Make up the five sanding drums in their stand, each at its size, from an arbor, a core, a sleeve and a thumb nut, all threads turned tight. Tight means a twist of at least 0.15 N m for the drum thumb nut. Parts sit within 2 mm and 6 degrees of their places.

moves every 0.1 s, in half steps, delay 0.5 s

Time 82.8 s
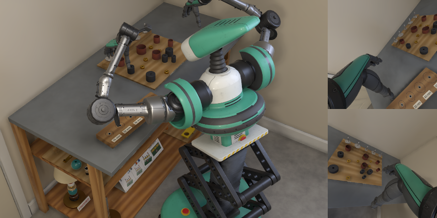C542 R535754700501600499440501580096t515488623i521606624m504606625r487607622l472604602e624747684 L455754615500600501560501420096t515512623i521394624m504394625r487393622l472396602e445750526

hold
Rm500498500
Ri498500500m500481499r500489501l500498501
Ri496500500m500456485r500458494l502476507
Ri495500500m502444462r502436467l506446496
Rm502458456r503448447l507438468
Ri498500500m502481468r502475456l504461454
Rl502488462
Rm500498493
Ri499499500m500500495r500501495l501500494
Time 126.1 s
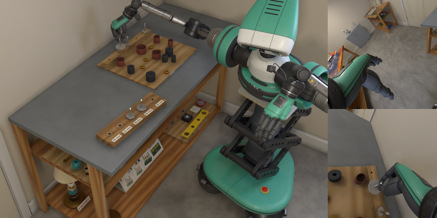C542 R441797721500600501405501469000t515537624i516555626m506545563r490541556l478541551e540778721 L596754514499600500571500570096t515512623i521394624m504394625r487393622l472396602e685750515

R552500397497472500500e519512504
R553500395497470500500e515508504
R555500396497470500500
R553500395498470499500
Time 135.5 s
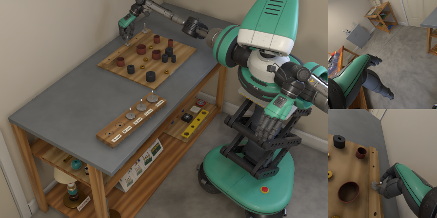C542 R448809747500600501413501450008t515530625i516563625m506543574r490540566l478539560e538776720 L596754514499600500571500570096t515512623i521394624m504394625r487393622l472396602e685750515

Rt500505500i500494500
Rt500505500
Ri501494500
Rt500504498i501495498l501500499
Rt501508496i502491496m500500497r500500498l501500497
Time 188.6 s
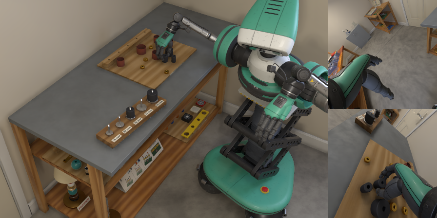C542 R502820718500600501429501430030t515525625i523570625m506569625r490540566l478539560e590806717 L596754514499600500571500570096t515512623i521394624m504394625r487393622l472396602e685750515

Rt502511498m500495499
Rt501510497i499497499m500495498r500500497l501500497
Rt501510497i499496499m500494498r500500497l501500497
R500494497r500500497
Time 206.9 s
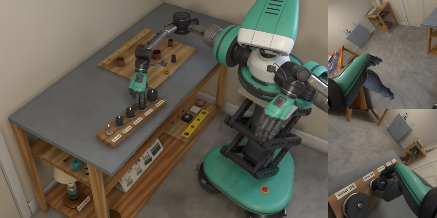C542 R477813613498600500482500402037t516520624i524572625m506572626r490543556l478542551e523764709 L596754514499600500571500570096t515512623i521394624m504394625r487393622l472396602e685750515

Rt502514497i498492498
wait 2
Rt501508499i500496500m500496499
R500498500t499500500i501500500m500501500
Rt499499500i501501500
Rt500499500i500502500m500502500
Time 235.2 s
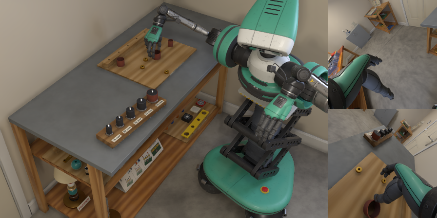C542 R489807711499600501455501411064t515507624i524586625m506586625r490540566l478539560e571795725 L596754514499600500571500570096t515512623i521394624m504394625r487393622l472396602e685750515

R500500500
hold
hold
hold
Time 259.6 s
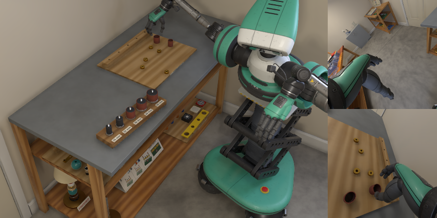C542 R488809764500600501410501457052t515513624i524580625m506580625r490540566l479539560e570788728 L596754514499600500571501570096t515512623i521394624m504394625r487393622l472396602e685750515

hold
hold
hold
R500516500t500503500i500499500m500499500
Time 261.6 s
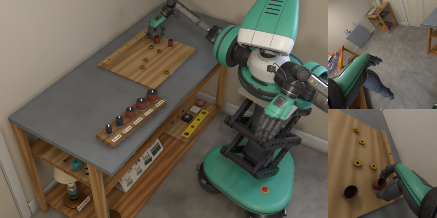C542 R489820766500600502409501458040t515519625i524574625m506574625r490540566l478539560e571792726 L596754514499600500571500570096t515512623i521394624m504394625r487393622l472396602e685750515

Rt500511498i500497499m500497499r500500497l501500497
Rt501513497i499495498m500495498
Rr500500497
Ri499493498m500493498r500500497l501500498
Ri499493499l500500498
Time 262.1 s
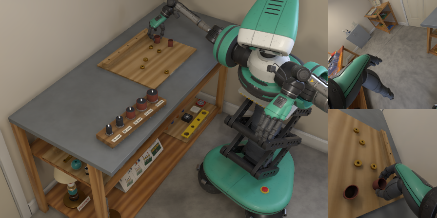C542 R489820766500600502409501458032t515522625i524569626m506569626r490540566l478539560e571792726 L596754514499600500571500570096t515512623i521394624m504394625r487393622l472396602e685750515

R499486494r500500497l500500498
R496464485r500500497l500500498
R491456461e511492506
R487468430t501512498r500501497l500501498
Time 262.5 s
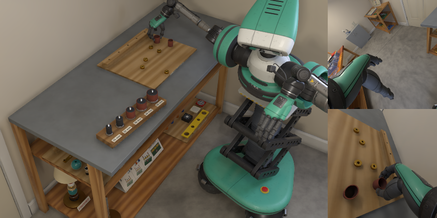C542 R489820766500600502409501458030t515524624i524569625m506570625r490540563l479539557e571792726 L596754514499600500571500570096t515512623i521394624m504394625r487393622l472396602e685750515

R482482410
R478488402
R478488402m500495499r499501499l500501499
R480490403
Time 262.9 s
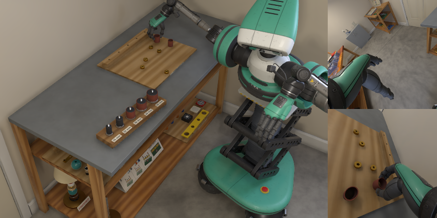C542 R489817765500600502409501458030t515524624i523568625m506569625r490540560l479539554e571792727 L596754514499600500571500570096t515512623i521394624m504394625r487393622l472396602e685750515

R483490412
R487492433m500494498r500502499l500501499
R492494457
hold
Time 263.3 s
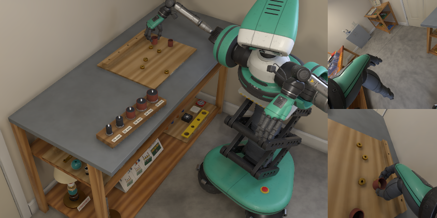C542 R485812748500600503409501458030t515523625i523568625m506569625r490541557l479540552e575795725 L596754514499600500571500570096t515512623i521394624m504394625r487393622l472396602e685750515

R498500496
hold
hold
R496496472
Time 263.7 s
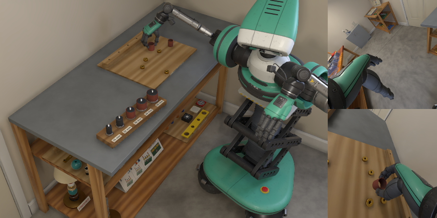C542 R482810730500600503409501458030t515524625i523568625m506569625r490542557l478541552e576798724 L596754514500600500571500570096t515512623i521394624m504394625r487393622l472396602e685750515

R489492442
R483490412
R479488397
R477488390
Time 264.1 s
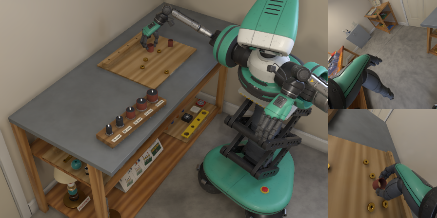C542 R481810728500600502409501458030t515524625i523568625m506569625r490543556l478542551e576798724 L596754514499600500571501570096t515512623i521394624m504394625r487393622l472396602e685750515

R477488390e470490503
R478488392e465486504
R480486390e456484502
R478486389e447482501
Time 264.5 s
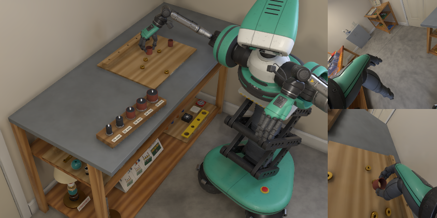C542 R479809717500600502409501458030t515524625i523568625m506569625r490543556l478542551e575799723 L596754514499600500571501570096t515512623i521394624m504394625r487393622l472396602e685750515

R478486389e441476499
R477488390e436472495
R478488392e432466491
R478488392e428458489
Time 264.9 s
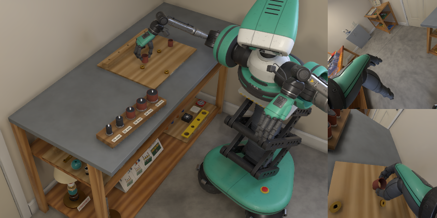C542 R475807695500600502409501458030t515524625i523568625m506569625r490543556l478542551e568797724 L596754514499600500571501570096t515512623i521394624m504394625r487393622l472396602e685750515

R480488390
R477486390
R477488390
R478486389
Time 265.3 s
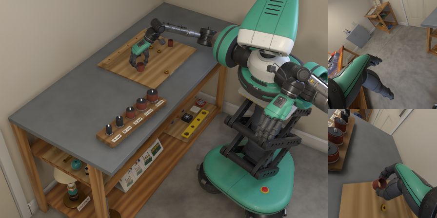C542 R471804672500600502409501458030t515524625i523568625m506569625r490543556l478542551e556792723 L596754514499600500571501570096t515512623i521394624m504394625r487393622l472396602e685750515

R480486390499500502500
R478486392
R478486392
R477486390
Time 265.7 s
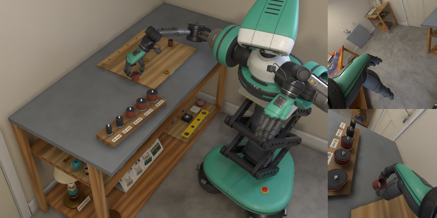C542 R466802649501600502409502458030t515524625i523568625m506569625r490543556l478542551e540782720 L596754514499600500571501570096t515512623i521394624m504394625r487393622l472396602e685750515

R478486389e446420412
R478486389e455436409
R480488390
R479486397
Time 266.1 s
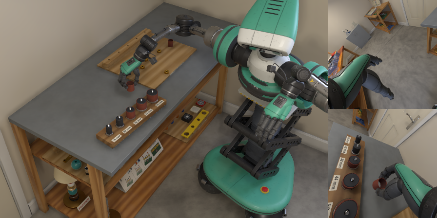C542 R462800627501600502409501458030t516524625i523568625m506569625r490543556l478542551e524766710 L596754514500600500571501570096t515512623i521394624m504394625r487393622l472396602e685750515

R481490408
R487506433
R491520458
R496518482499500502500
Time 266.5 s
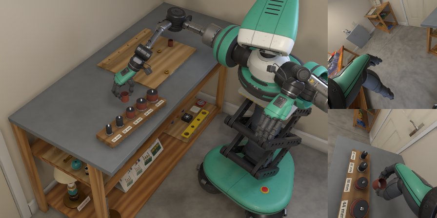C542 R458798604501600503409502458030t516524625i523568625m506569625r490543556l478542551e513749693 L596754514500600500571500570096t515512623i521394624m504394625r487393622l472396602e685750515

R498506496
hold
hold
hold
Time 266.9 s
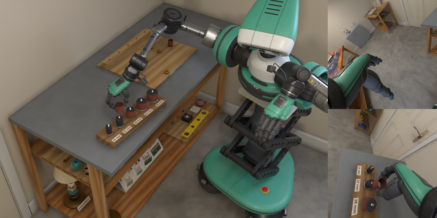C542 R454797585501600502409502458030t516524625i523568625m506569625r490543556l478542551e508741675 L596754514499600500571501570096t515512623i521394624m504394625r487393622l472396602e685750515

hold
hold
R501506498
R501512498
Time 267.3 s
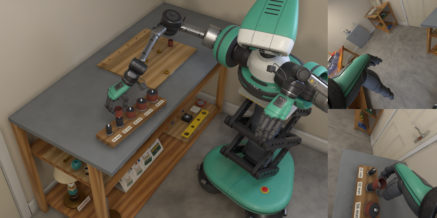C542 R454800583500600502409501458030t516524625i523568625m506569625r490543556l478542551e508742672 L596754514499600500571501570096t515512623i521394624m504394625r487393622l472396602e685750515

R501516498502500501500
R501516498
R503516500
R502518501
R499522502
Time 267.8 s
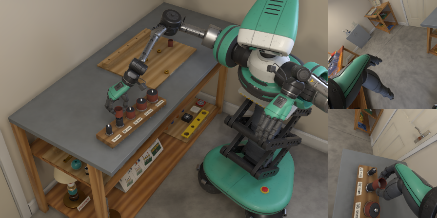C542 R454801583500600502409501458030t516524625i523568625m506569625r490543556l478542551e508742672 L596754514499600500571500570096t515512623i521394624m504394625r487393622l472396602e685750515

R499530502
R500536500
R503536500
R502530501
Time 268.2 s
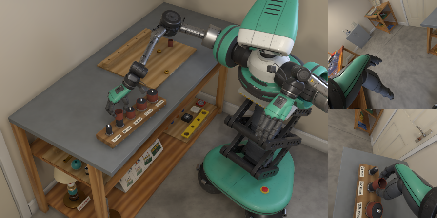C542 R454804582500600502409501458030t516524625i523568625m506569625r490543556l478542551e507742672 L596754514499600500571500570096t515512623i521394624m504394625r487393622l472396602e685750515

R500520500
R500508500
hold
hold
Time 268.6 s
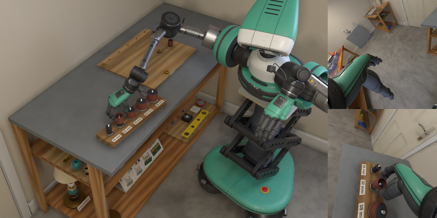C542 R454811583500600502409501458030t516524625i523568625m506569625r490543556l478542551e507744671 L596754514499600500571500570096t515512623i521394624m504394625r487393622l472396602e685750515

hold
Rt500512497i500495499
hold
hold
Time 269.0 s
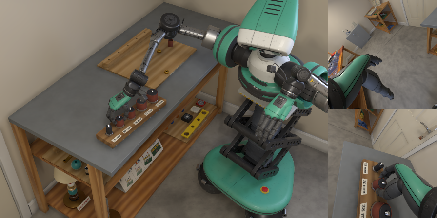C542 R454814583500600502409501458030t515524625i523568625m506569625r490543556l478542551e506745670 L596754514499600500571500570096t515512623i521394624m504394625r487393622l472396602e685750515

R500498500t500506499i500497500m500497499
Rt501500500i499500500m500499500
R500496500t500499500i499501500m500501500
Rt500498500i499502500m500502500
Rt500498500i500502500m500502500
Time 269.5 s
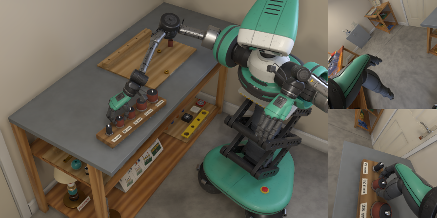C542 R454814583500600502409501458030t515524624i524568625m506569625r490543556l478542551e506745670 L596754514499600500571500570096t515512623i521394624m504394625r487393622l472396602e685750515

R500494500t500497500i500503500m500503500
R502474501t500494500i500506500m500506500r500499504l501498502e501500508
R502452507t500496500l500499503
R510438530500498500500i500504500r500498507l501498506
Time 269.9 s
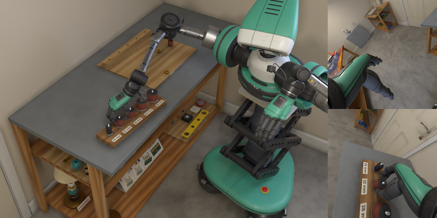C542 R454814583500600502409501458033t515522625i523570626m506570626r490543556l478542551e506745670 L596754514499600500571500570096t515512623i521394624m504394625r487393622l472396602e685750515

R519438554l500500504
R527460580501496498500r500500503l500499502
R532486598501496498500r500500502l500500502
R534504608501496498500r500500502
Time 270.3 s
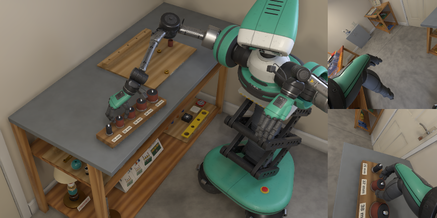C542 R454811583500600502409501458042t515518625i523574626m506575626r490542558l478541552e507745671 L596754514499600500571500570096t515512623i521394624m504394625r487393622l472396602e685750515

R534508608501494498500
R537510607501494498500r500500502l500500501
R537508607501496498500r500499501
R536508609501496498500
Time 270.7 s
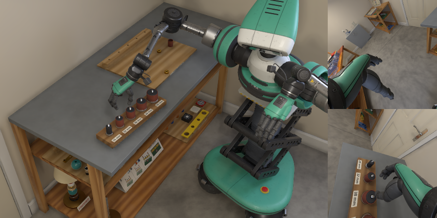C542 R458800595499600502410500456045t515516625i523577626m506577626r490541563l478540556e510745683 L596754514499600500571500570096t515512623i521394624m504394625r487393622l472396602e685750515

R534508608501494498500l501500501e579596561
R536508609e586586552
R536508609501496498500l501499501e591576542
R536508609501496498500
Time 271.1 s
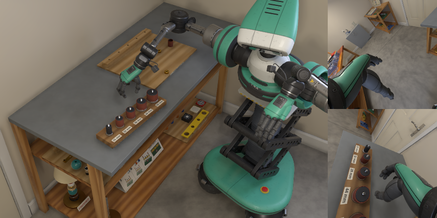C542 R465801617499600502412500453046t515516625i523577626m506577626r490541566l478540558e519758704 L596754514499600500571500570096t515512623i521394624m504394625r487393622l472396602e685750515

R535508611502494497500
R535506611501494498500
R536508609501494498500
R536508609501496498500
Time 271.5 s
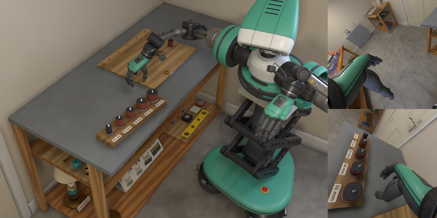C542 R472802639499600502413500451046t515516625i523577626m506577626r490540566l479540559e535778718 L596754514499600500571500570096t515512623i521394624m504394625r487393622l472396602e685750515

R536506609501496498500
R535506611501496498500e570518500
R535508611501496498500
R536506609501496498500
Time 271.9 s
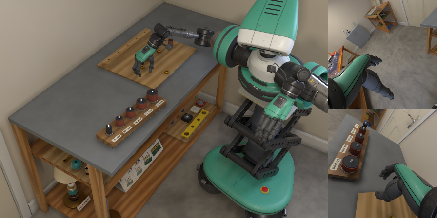C542 R479803661499600502415500447046t515516625i523577626m506577626r490540566l479539560e554792722 L596754514499600500571500570096t515512623i521394624m504394625r487393622l472396602e685750515

R537506607501494498500
R534506608501494498500
R533506607
R534506608500496500500
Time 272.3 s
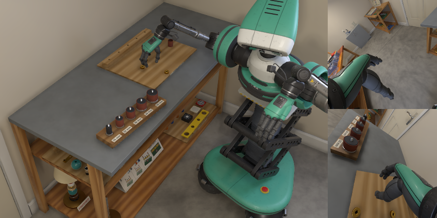C542 R486805683499600502417501445046t515516625i523577626m506577626r490540566l479539560e570800722 L596754514499600500571500570096t515512623i521394624m504394625r487393622l472396602e685750515

R536506606500494500500
R536506606
R534506605501496498500
R534506608501496498500
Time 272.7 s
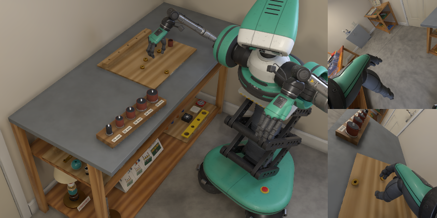C542 R493806706500600502419501442046t515516625i523577626m506577626r490540566l479539560e581802721 L596754514499600500571500570096t515512623i521394624m504394625r487393622l472396602e685750515

R534506605501494498500e510462520
R534504602e514448525
R531506595500496500500
R521518568
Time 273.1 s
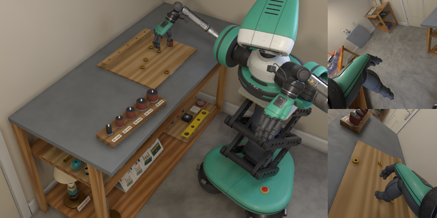C542 R500807728499600501420500440046t515516625i523577626m506577626r490540566l479539560e585801721 L596754514499600500571500570096t515512623i521394624m504394625r487393622l472396602e685750515

R511530538
R505524514503500500500
hold
hold
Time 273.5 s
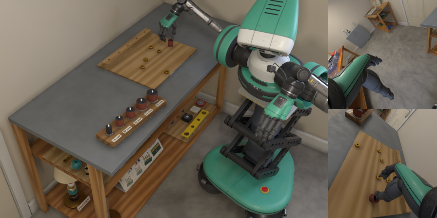C542 R507808749500600501422501437046t515516625i523577626m506577626r490540566l479539560e587794725 L596754514499600500571500570096t515512623i521394624m504394625r487393622l472396602e685750515

hold
hold
hold
hold
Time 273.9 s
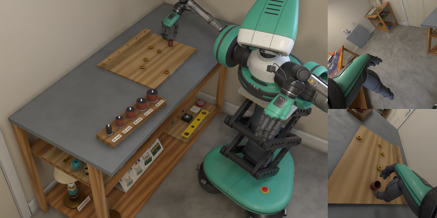C542 R509812757500600501423501436046t515516625i523577626m506577626r490540566l479539560e587792726 L596754514500600500571500570096t515512623i521394624m504394625r487393622l472396602e685750515

R500514500t500503500i500498500m500498500
R499530502t500508499i500496499m500496499r500501498l500500498
R500538500t500503500i500498500m500498500r500501500l500501500
R500532500t500499500l500500501
R500520500t500497500m500501500r500500501l500500501
R500506500
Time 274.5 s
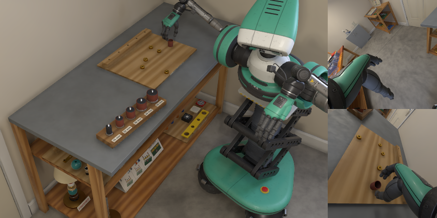C542 R509812757500600502423501436046t515516625i523577626m506577626r490540566l479539560e587792726 L596754514499600500571500570096t515512623i521394624m504394625r487393622l472396602e685750515

hold
hold
hold
Rt500503500i500496499m500498500
